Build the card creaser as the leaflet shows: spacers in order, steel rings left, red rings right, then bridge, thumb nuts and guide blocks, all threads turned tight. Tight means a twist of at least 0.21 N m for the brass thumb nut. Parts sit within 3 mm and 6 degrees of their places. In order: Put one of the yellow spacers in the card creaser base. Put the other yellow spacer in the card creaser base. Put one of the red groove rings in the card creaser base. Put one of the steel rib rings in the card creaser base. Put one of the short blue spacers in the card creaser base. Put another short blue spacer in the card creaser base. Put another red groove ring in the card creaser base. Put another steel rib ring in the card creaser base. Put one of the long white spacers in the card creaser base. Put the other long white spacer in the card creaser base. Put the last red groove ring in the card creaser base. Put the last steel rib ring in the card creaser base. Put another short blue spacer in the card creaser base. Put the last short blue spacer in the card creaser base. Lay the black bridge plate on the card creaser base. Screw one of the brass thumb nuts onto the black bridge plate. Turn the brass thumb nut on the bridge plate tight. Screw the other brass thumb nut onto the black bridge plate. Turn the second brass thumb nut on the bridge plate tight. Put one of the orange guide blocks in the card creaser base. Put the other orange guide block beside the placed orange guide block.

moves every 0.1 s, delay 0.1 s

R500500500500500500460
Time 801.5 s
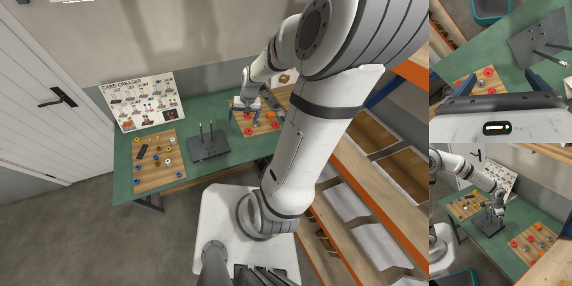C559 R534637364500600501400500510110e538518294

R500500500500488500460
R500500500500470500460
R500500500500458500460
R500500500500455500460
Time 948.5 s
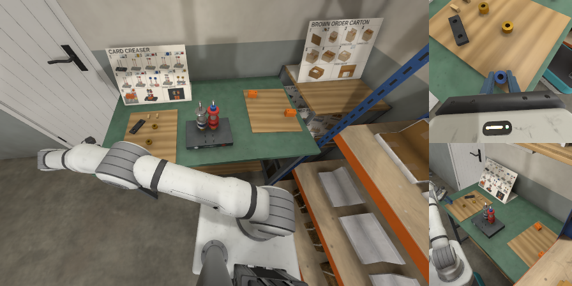C559 R387655326545577546572500431027e447580280

R507470503
R516464507
R527462510
R536465514
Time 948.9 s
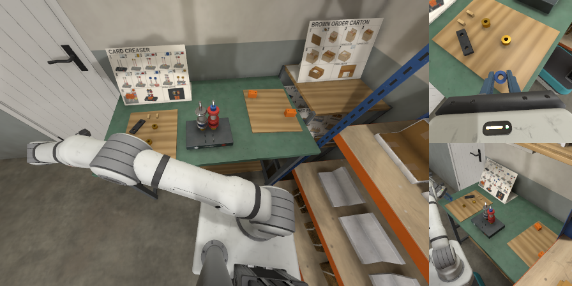C559 R391644328544577546572500431027e451571280

R541470516
R543474517
R544475518
R545475518
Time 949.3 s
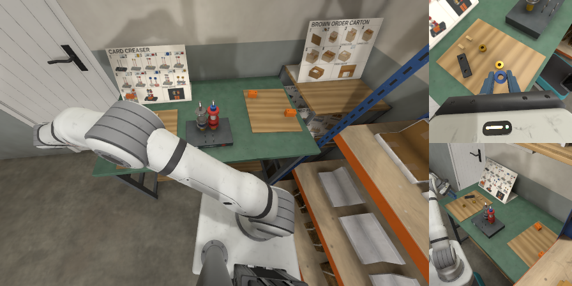C559 R410630335544577546572500431027e468546283

R545476518
R545477517
R545477518
R546477518
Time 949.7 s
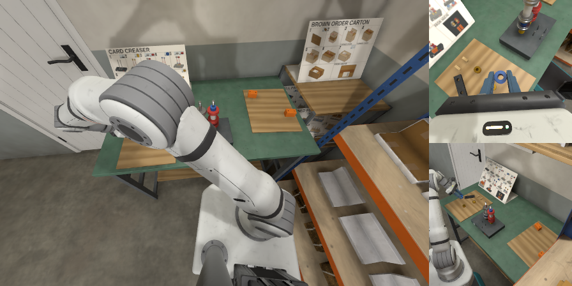C559 R430619343544577546572500431027e483533284

R546478518
R546479518
R546479518
R546480518
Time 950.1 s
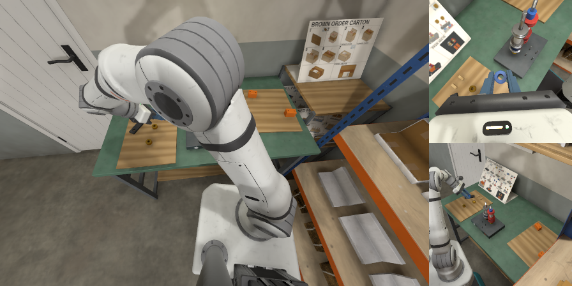C559 R451610351544577546572500431027e499523283

R546482518
R543486517
R539489515
R534492513
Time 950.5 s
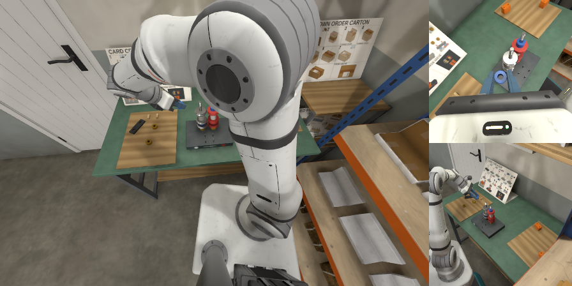C559 R470603359544577546572500431027e512518281

R529495512
R523498509
R518501507
R512501505
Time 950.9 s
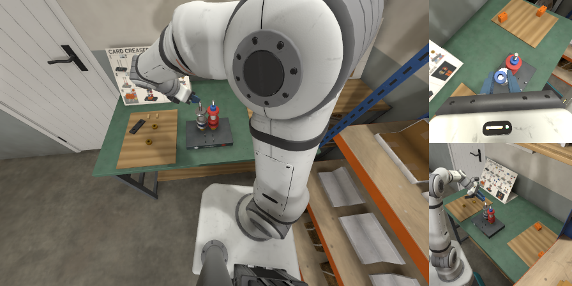C559 R481602363544577546572500431027e517517280

R507501503
hold
hold
R500500500
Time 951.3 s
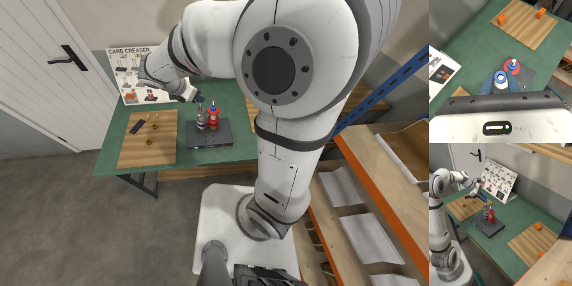C559 R485602365545576546572500431027e518516280

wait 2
R500502500
R500504499
R500505499
R500507500
R500513500
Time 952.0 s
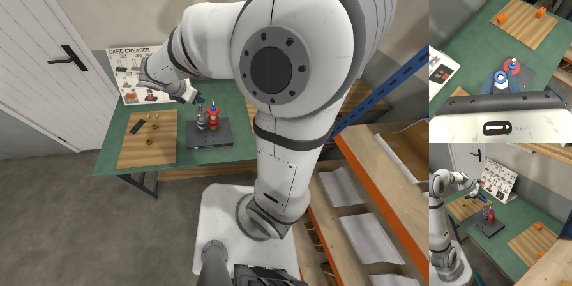C559 R485604364545576546572500431027e517517280

R500519500
R500523500
R500524500
R500518500
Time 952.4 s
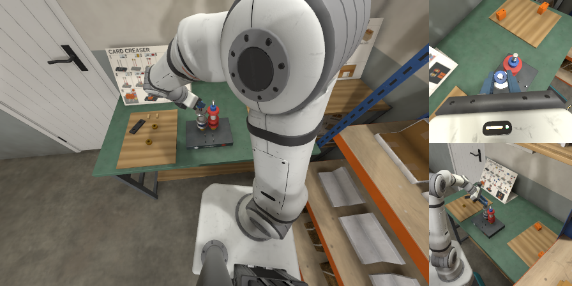C559 R485611364545576546572500431027e515518283

R500510500
R500504500
hold
hold
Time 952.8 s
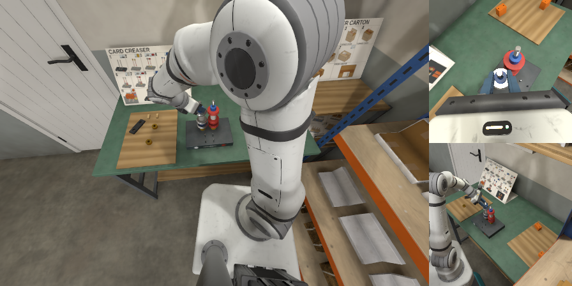C559 R485617364545576546572500431027e513519285

R500501500500500500510
R500501500500500500509
hold
hold
hold
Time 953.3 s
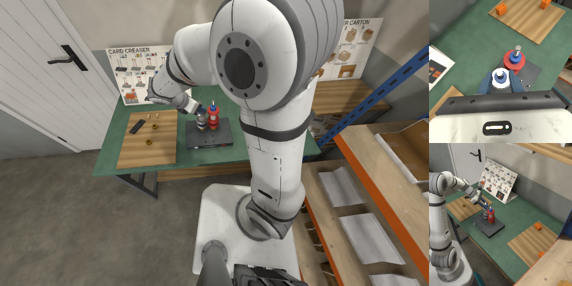C559 R485617364545576547572500431036e513519285

hold
R499497499
R497494496
R493487492
R487480488
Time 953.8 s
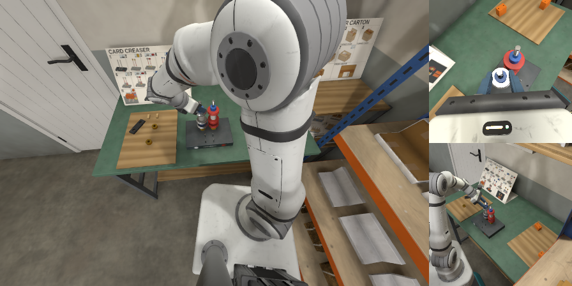C559 R484616364545576546572500431036e513518284

R482477487499500501500
R478479490499499501500
R474487495498498501511
R470499501498497502500
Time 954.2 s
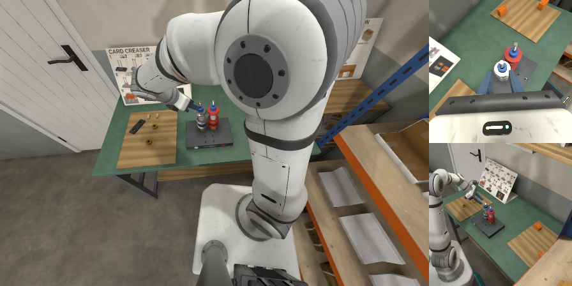C559 R477607359543577546573500431036e514517280

R465510506497496503500
R460519508496495503500
R455525508495494504500
R453528508495494504500
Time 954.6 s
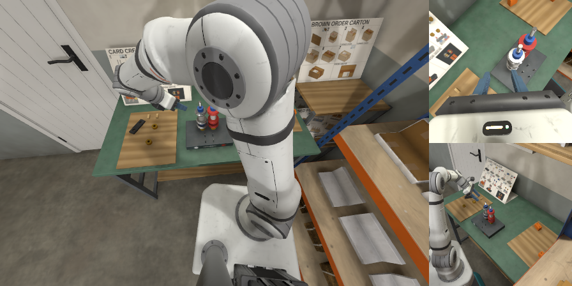C559 R459611361537581545577500436047e502523287

R454529508495494504500
R454530508495494504500
R454529509495493504500
R454529509495493504500
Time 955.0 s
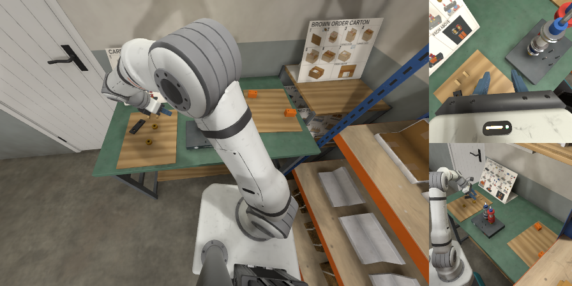C559 R441622364530586541582499442047e491531292

R455530508495494504500
R454530507495494504500
R454530508495493504500
R454530508495493504500
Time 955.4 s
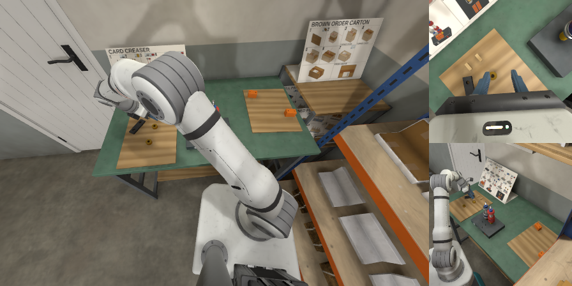C559 R421635367522590537587499450047e478544299

R456529508495494503500
R460526507496496503500
R466522505498497502500
R472518504
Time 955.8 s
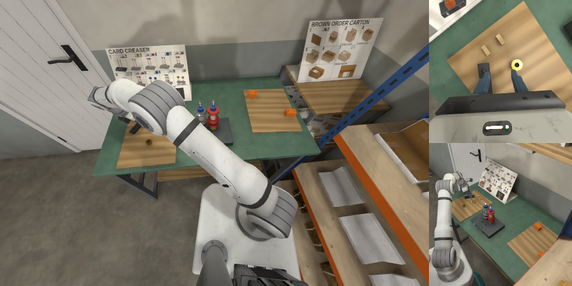C559 R402648371515594532591499458047e467561305

R479513503
R487508502
R494504501
hold
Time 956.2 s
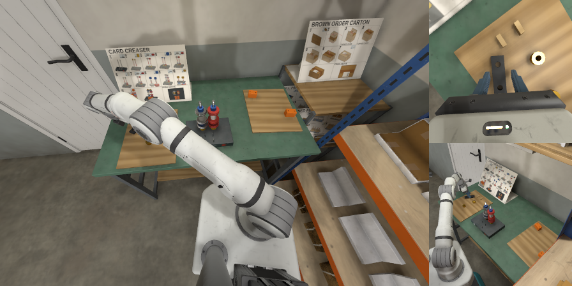C559 R393654372514594531591500459047e460574307

R499500500
hold
hold
R500503500
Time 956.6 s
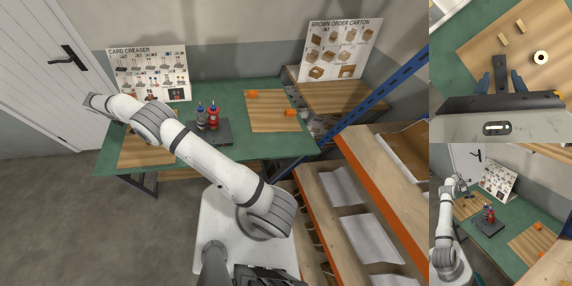C559 R392654372514594531591500459047e460575307

R500507499
R499508499
R499506500500500500460
R500503500500500500460
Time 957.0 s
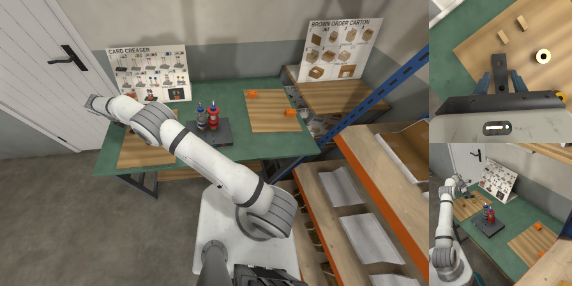C559 R392657372514594531591500459047e459576307

R501502500500500500460
R500500500500500500460
R500500500500500500465
hold
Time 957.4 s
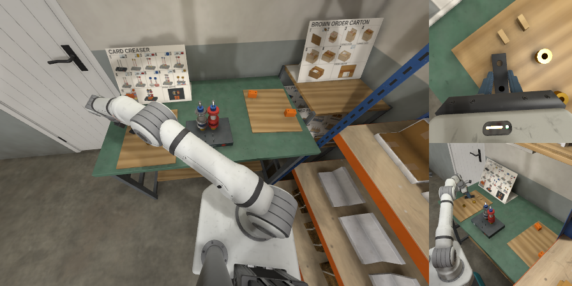C559 R392657372514594531591500459032e459576307

hold
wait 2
R500495500
R501488500
R507478500
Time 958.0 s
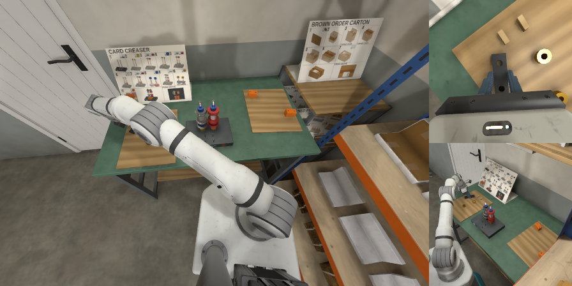C559 R392655372514594531591500459031e460575307

R515470499500502500500
R525464498500505500500
R533462497500509500500
R538463497500513500500
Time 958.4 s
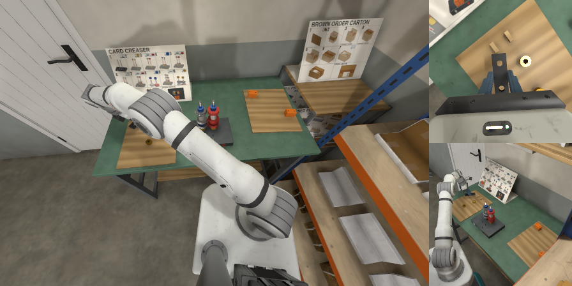C559 R400644371516594531589500455031e465565306

R540465497500516500500
R541466497499516500500
R542466496499516499500
R542467496500517499500
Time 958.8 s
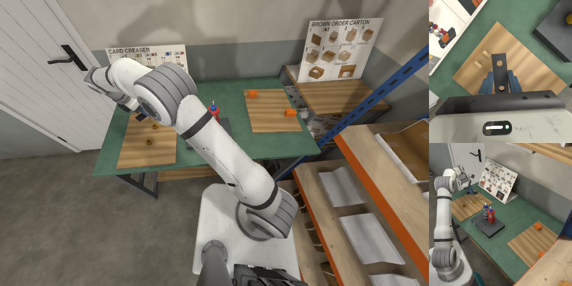C559 R420627370522594525575500433031e478546303

R542468497500517499500
R543469497500516499500
R544469497500516500500
R544470496500516500500
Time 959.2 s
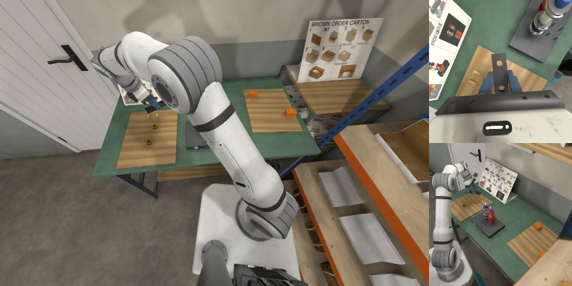C559 R436615369527594520559500419031e487537301

R545472496500516499500
R545474496500517499500
R546476496500517500500
R549481496500516500500
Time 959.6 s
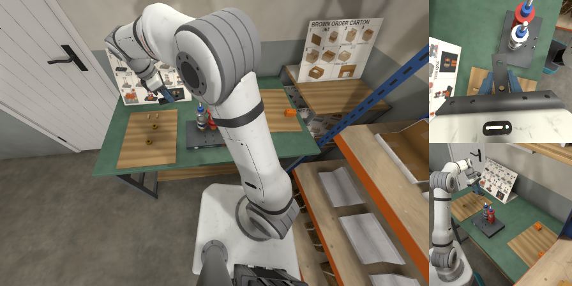C559 R456604367531594513537500407031e500528297

R549487496500515499500
R546494497499513499500
R542499497499511499500
R537502497500508499500
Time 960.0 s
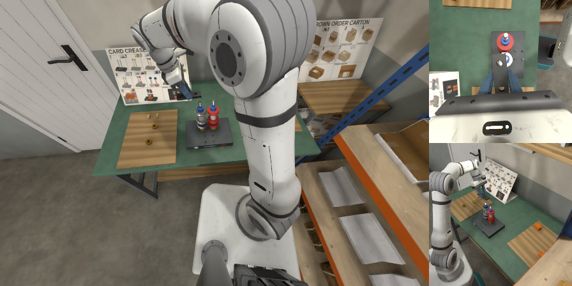C559 R478600365534594505515500401031e514521292

R531504497500505500500
R525505498500502500500
R519505499
R512504499
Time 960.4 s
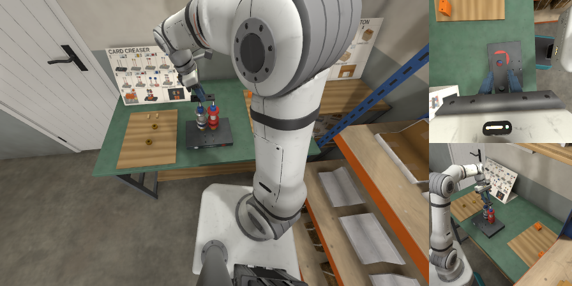C559 R490602364534594503510500401031e519519289

R507502499
hold
hold
hold
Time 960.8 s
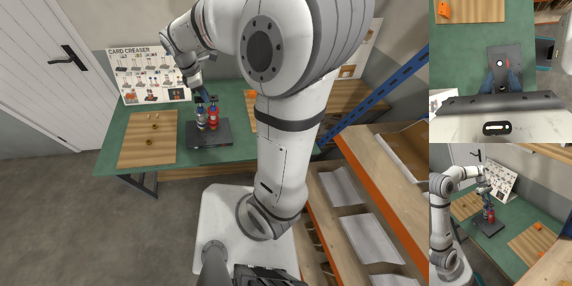C559 R492603364534594503510500401031e520518289

R500500500
R500501500
R500504500
R500506500
R500508500
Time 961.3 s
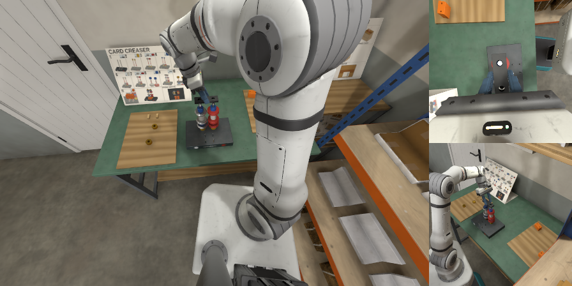C559 R492605364534594503510500401031e519519289

R500511499
R500514500
R500515500
R500512500
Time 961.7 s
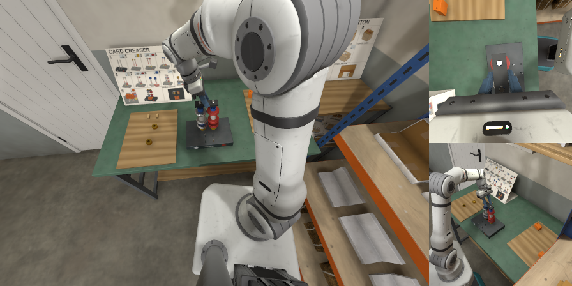C559 R492611364534594503510500401031e518519291

R500507499
R500503499
hold
hold
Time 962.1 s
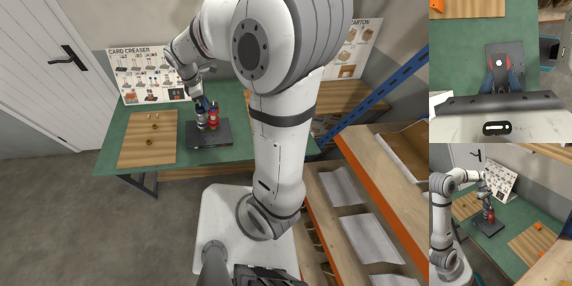C559 R491613364534594504510500401031e518520292

R500501500500500500510
hold
hold
hold
R500497500
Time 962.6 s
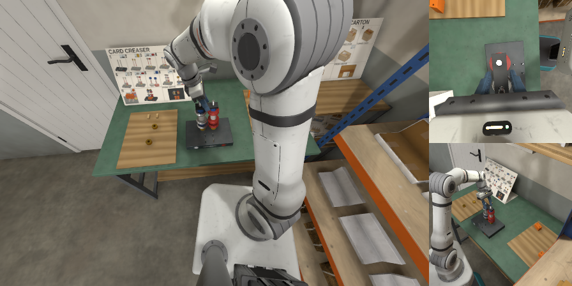C559 R491613364534594504510500401041e518520292

R500493500
R500485500
R498477500
R493475499500498500500
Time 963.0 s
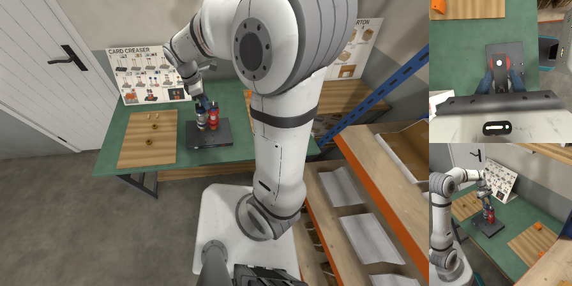C559 R492610364534594504510500401041e519519291

R486480498500495501500
R480489497499492502500
R477499497499489502500
R475507498499486503504
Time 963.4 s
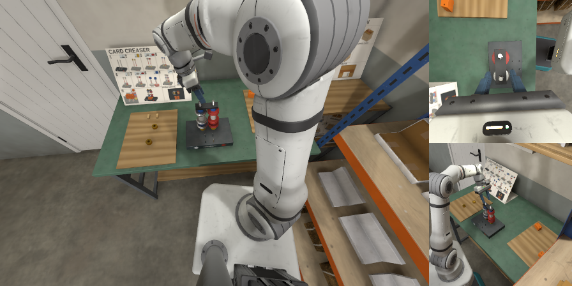C559 R485602363532595506519500402041e518519288

R474512497499484503500
R475514497499483504500
R476515497499482504500
R476516497498482504500
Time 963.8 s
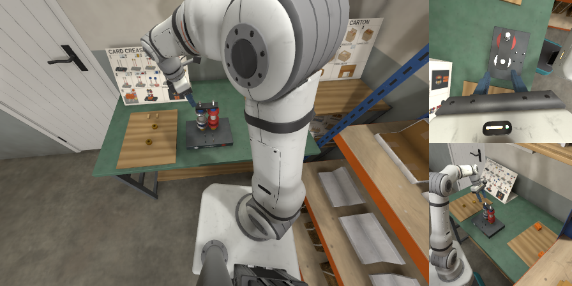C559 R475606362526596511540500408045e515519288

R476516497498482504500
R477517497498482503500
R478517497498482503500
R477517497497483503500
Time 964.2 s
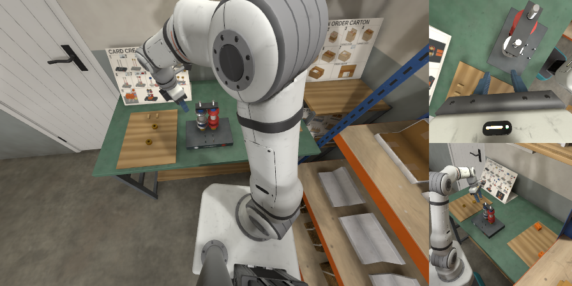C559 R463614361517597514566500425045e511521290

R477517497497483503500
R478518497497482503500
R479518497497482503500
R478518498497482503500
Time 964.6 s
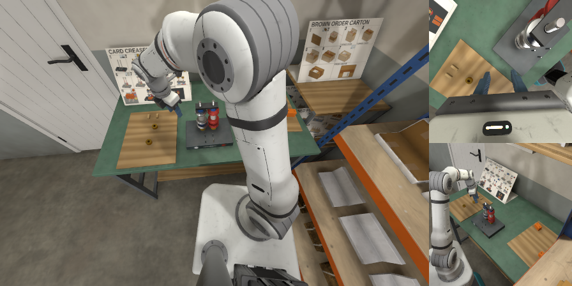C559 R455621360510599514582500442045e507523292

R478518497496483502500
R478518497496483502500
R478518497496482502500
R479519497496482501500
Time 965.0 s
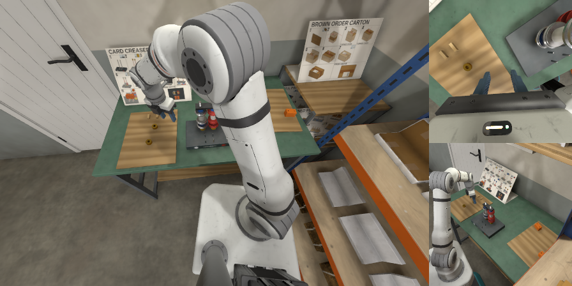C559 R445629359504599510594500466045e501527296

R479518497497482501500
R478518496497483501500
R478518496496483501500
R477519497496483501500
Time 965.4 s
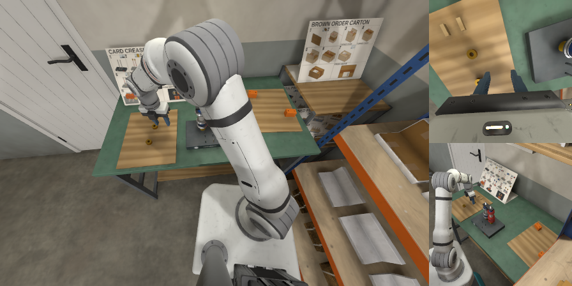C559 R435637357501600506600500493045e494532300

R475520497497485500500
R475519496498489500500
R477517497498493500500
R483513498
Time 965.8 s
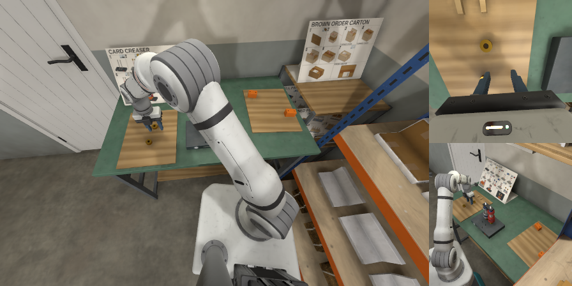C559 R424647356500600500599500516045e484542305

R488509498
R493504499
hold
R500500500
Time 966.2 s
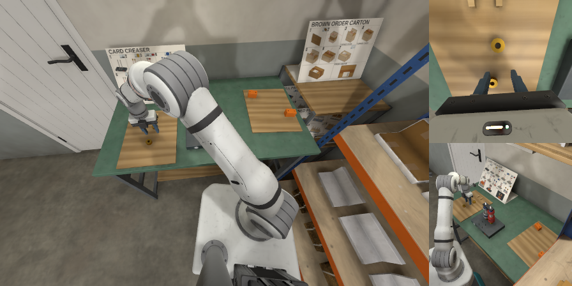C559 R419650355500600500598500517045e481545305

hold
hold
R499500505
R498501511
R497503519
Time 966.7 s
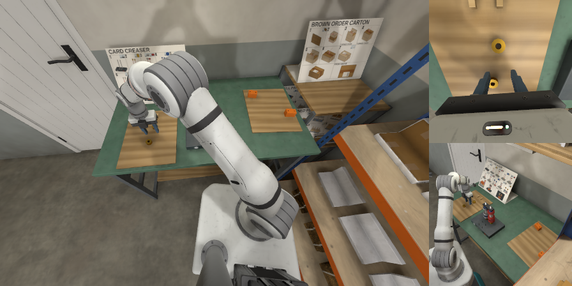C559 R418650357500600500598500517045e481546307

R496504526
R497506526
R497508522
R498510514
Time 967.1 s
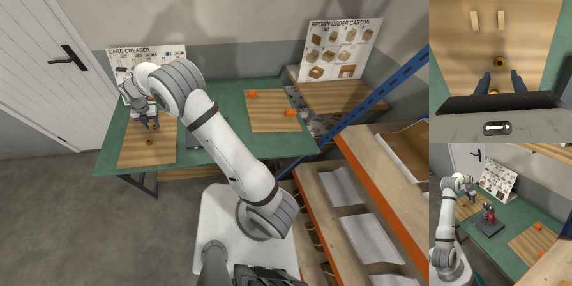C559 R417652366500600499598500517045e479551311

R498511507
R499509502
R500506500501500500460
R500504500501500500460
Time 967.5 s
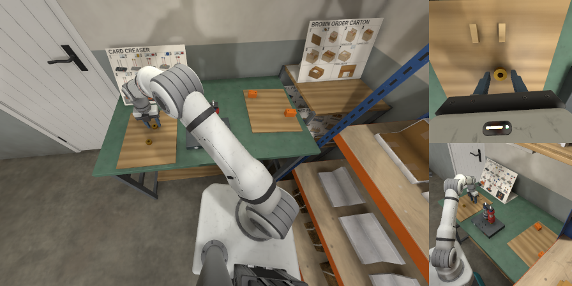C559 R417656370500600500598500517045e478556314

R500502500500500500460
hold
R501500500500500500464
hold
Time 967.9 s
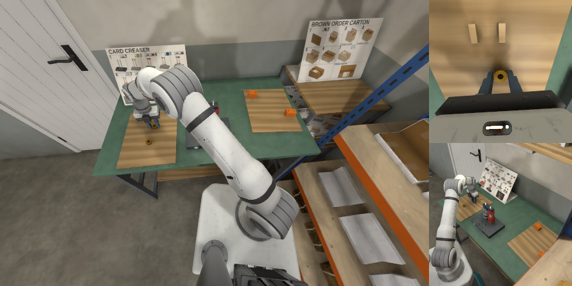C559 R416657370500600500599500517030e477556315

hold
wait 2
R500495500
R501489499
R505479498
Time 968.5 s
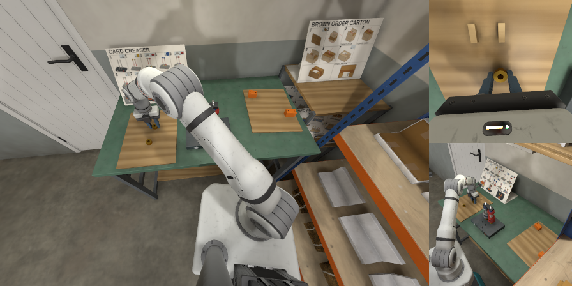C559 R417656370500600500599500517030e478555314

R512471497
R522466495
R530463493
R535462492
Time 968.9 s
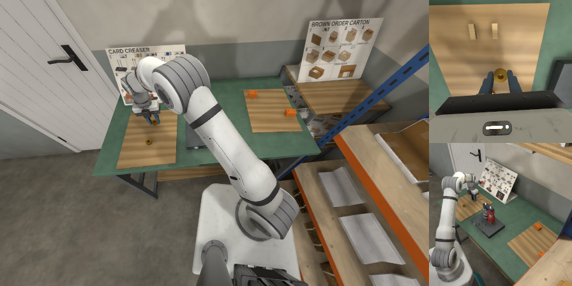C559 R424644368500600500598500517030e486544309

R538463491
R539465491
R540466491
R540467491
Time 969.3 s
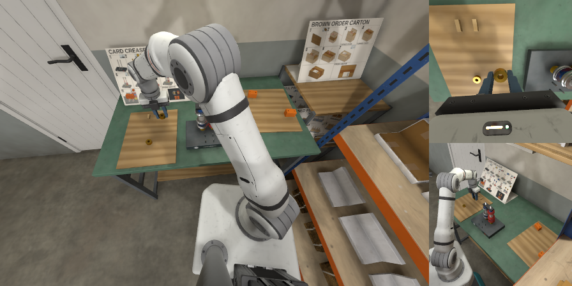C559 R438630365500600500598500517030e497533303

R540467490
R541467490
R542468490
R543469491
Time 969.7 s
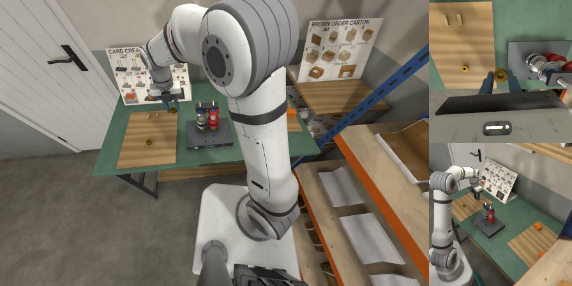C559 R458614360500600500599500517030e514520291

R543470491
R543472490
R543476490
R542483490
